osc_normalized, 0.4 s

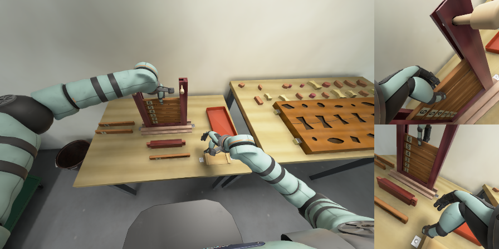R 401 -125 837, 1 39 -92, 100 -3 0, 49, tips 13 8 104, 18 70 106, 3 70 106. L 602 54 936, -3 -4 -100, -100 7 3, 11, tips 13 -28 105, 19 -52 104, 3 -51 102. Base. Camera 147 -10 1344, 59 -8 -80, -11 -99 2

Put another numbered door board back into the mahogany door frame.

[0.000, 0.000, 0.000, 0.000, 0.000, 0.000, -0.22, 0.000, 0.000, 0.000, 0.000, 0.000, 0.000, 0.000, 0.000, 0.000, -0.171, 0.019, 0.205, 0.000, 0.000, 0.000, 0.24, -0.001, 0.070, -0.006, -0.003, -0.051, 0.000, 0.000, -0.058, 0.009, 0.000, 0.000, 0.000]
